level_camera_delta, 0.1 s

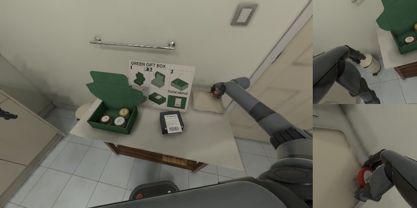R 457 543 593, 17 98 12, -24 -8 97, 53, tips 17 11 124, 27 79 125, 6 81 125, -13 40 66. L -526 310 161, 0 100 0, 14 0 -99, 96, tips 17 13 122, 29 -106 123, 6 -107 125, -13 -40 67. Base. Head -8 48. Camera 578, 0 74 67, 100 0 0

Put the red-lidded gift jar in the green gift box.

R500500500500500500484t501511499i500494500m500494499r500500497 Lt500500500r500500500 B500500500
